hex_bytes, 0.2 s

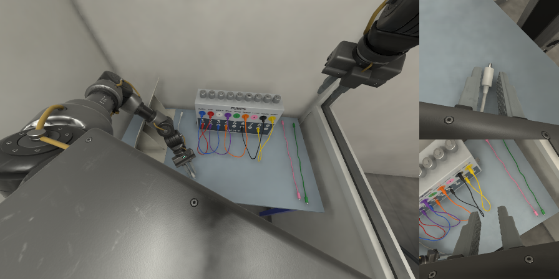R 330 257 318, 16 94 30, 88 0 -47, 25. L -95 732 243, 40 70 -59, -83 0 -56, 22. Base. Head 28 58. Camera 1610, 0 85 53, 100 0 0

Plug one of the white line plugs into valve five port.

800800800800800800C677D480283E7FA8047FECD8800800800800800
